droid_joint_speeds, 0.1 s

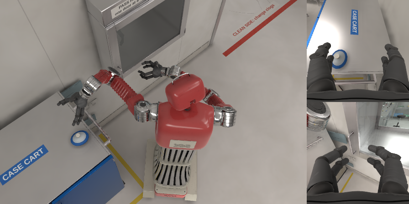R joints 45 -2 -57 109 39 -56 98, 403 279 1133, 24 92 -31, 96 -27 -5, 50, tips 18 -33 147, 18 33 146, -18 33 146, -18 -33 146. L joints 73 37 49 133 -84 -97 67, -31 654 1308, -49 61 -62, 72 68 10, 126, tips 18 74 147, 18 -74 147, -18 -74 147, -18 74 147. Torso joints 503. Camera -668 158 2797, 45 2 -89, 7 -100 1

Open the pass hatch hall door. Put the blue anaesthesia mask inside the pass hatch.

[-0.12, -0.34, -0.28, -0.63, -0.16, 0.53, -0.24, 0.60, 0.000, 0.000, 0.000, 0.000, 0.000, 0.000, 0.000, 0.000, 0.000, 0.000, 0.000, 0.000, 0.18, 0.03, 0.39, 0.15, -0.34, 0.00, -0.31, 0.00, 0.000, 0.000, 0.000, 0.000, 0.000, 0.000, 0.000, 0.000, 0.000, 0.000, 0.000, 0.000, 0.003]
